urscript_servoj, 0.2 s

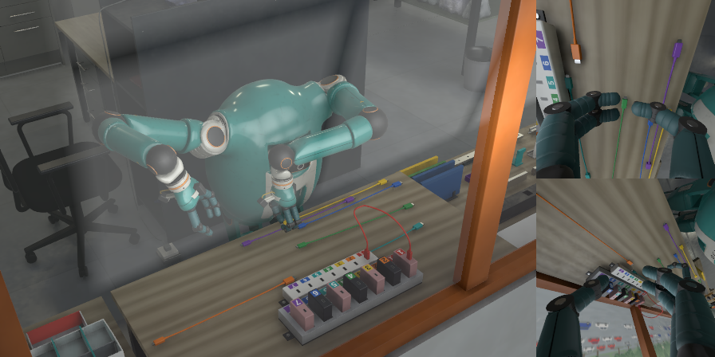R joints 46 117 -25 99 139 -85 -127, 368 -406 259, 9 41 -91, -75 63 21, 46, tips 0 -32 146, 12 31 146, -12 31 146. L joints 115 12 -77 88 -80 86 -80, 328 -157 109, 1 1 -100, -100 0 -1, 14, tips 0 16 129, 12 -14 131, -12 -15 131. Torso joints 468. Base. Camera 1543 -923 1233, -72 42 -55, 53 85 -4
servoj([0.7943, 2.0448, -0.4295, 1.7318, 2.4340, -1.4897, -2.2122]) # right
rq_move(163) # right
set_thumb([0.000, -0.032, 0.146]) # right
set_index([0.012, 0.031, 0.146]) # right
set_middle([-0.012, 0.031, 0.146]) # right
servoj([2.0000, 0.2109, -1.3444, 1.5418, -1.3998, 1.4964, -1.3986]) # left
rq_move(228) # left
set_thumb([0.000, 0.016, 0.129]) # left
set_index([0.012, -0.014, 0.131]) # left
set_middle([-0.012, -0.015, 0.131]) # left
set_torso([0.468])
set_base([0.000, 0.000, 0.0000])

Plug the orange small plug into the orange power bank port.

rq_move(162) # right
set_thumb([0.000, -0.032, 0.145]) # right
set_thumb([0.000, 0.016, 0.130]) # left
set_index([0.012, -0.015, 0.131]) # left
set_base([0.000, -0.032, -0.0002])
